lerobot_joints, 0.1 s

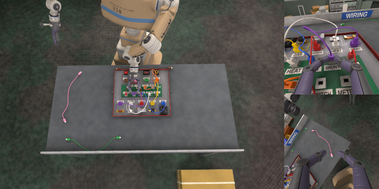R joints 137 58 -113 121 -73 -3 -76, 462 -350 284, 59 2 -81, -53 -75 -41, 27, tips 0 -22 146, 0 22 146. L joints 89 -2 -133 87 -74 -56 -60, 538 200 44, 82 27 -51, 29 -96 -3, 8, tips 0 12 145, 0 -12 146. Torso joints 481. Base. Camera 1004 432 1437, -32 -12 -94, -33 94 0
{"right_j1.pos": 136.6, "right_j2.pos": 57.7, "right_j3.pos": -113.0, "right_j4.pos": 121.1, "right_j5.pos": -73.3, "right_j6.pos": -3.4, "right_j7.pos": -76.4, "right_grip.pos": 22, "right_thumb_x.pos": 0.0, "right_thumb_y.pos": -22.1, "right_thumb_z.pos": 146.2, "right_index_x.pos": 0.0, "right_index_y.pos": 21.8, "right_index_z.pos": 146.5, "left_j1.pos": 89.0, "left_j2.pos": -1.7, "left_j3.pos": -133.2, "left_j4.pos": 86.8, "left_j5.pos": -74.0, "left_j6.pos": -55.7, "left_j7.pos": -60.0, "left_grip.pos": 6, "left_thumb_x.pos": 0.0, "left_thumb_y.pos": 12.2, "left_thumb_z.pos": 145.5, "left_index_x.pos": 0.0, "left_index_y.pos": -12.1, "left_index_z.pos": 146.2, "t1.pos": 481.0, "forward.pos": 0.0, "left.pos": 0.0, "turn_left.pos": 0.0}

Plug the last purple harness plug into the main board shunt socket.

{"right_j1.pos": 136.6, "right_j2.pos": 57.6, "right_j3.pos": -112.9, "right_j4.pos": 120.9, "right_j5.pos": -73.3, "right_j6.pos": -3.4, "right_j7.pos": -76.5, "right_grip.pos": 22, "right_thumb_x.pos": 0.0, "right_thumb_y.pos": -22.1, "right_thumb_z.pos": 146.2, "right_index_x.pos": 0.0, "right_index_y.pos": 20.9, "right_index_z.pos": 146.5, "left_j1.pos": 87.7, "left_j2.pos": -0.9, "left_j3.pos": -132.5, "left_j4.pos": 85.5, "left_j5.pos": -72.1, "left_j6.pos": -56.6, "left_j7.pos": -62.8, "left_grip.pos": 0, "left_thumb_x.pos": 0.0, "left_thumb_y.pos": -9.8, "left_thumb_z.pos": 134.0, "left_index_x.pos": 0.0, "left_index_y.pos": 20.4, "left_index_z.pos": 126.7, "t1.pos": 480.9, "forward.pos": 0.1, "left.pos": 0.0, "turn_left.pos": 0.0}
